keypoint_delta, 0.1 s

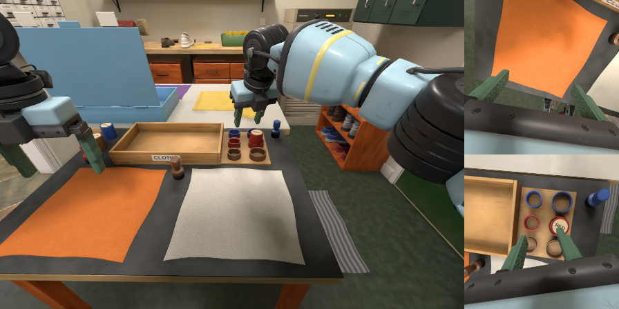R 44 248 509, -12 93 34, 95 0 32, 52. L -303 224 271, 0 100 0, 100 0 9, 110. Base. Camera 1177, 0 59 81, 100 0 0

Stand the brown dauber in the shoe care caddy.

R457501467504497509495497506 L500500500
